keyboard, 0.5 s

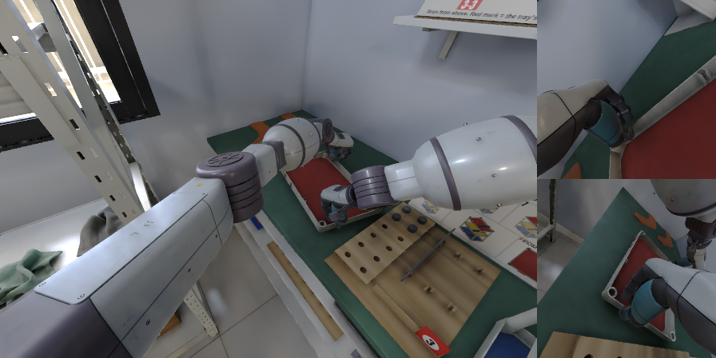R 216 550 412, 20 98 -4, -33 11 94, 14, tips 21 41 153, 30 75 154, 6 75 155. L 305 549 755, 8 93 36, -91 21 -34, 14, tips 21 -41 153, 34 -75 155, 9 -75 155. Base. Head -1 42. Camera 594, 0 67 74, 100 0 0

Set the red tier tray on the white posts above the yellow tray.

R> f12 x1 L> f12 s1
